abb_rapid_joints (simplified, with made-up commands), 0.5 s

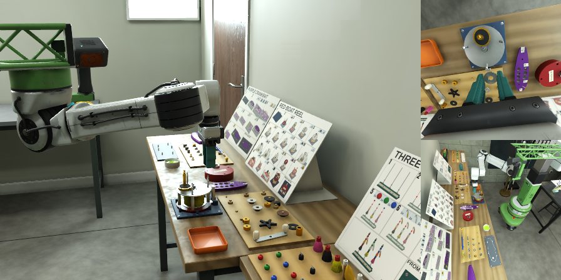R joints 45 101 -89 122 99 -84 82, 792 63 148, 1 0 -100, 10 99 1, 29. Torso joints 324. Base. Camera 372 -1070 564, 34 90 -27, 94 -35 -1
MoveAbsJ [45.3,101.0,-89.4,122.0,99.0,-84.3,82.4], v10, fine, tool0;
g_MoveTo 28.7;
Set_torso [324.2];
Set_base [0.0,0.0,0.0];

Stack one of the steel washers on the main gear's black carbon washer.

MoveAbsJ [50.7,102.8,-86.0,137.4,101.6,-83.2,93.8], v200, fine, tool0;
g_MoveTo 0.3;
Set_base [-0.1,0.0,0.0];
